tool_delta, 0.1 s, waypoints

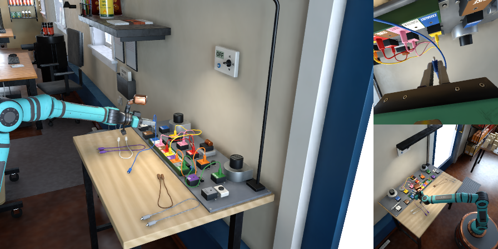R -169 662 1633, 89 29 36, -38 1 93, 12. Camera 802, 1 38 93, 100 -2 0

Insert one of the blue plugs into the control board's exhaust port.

R529511520500501501488
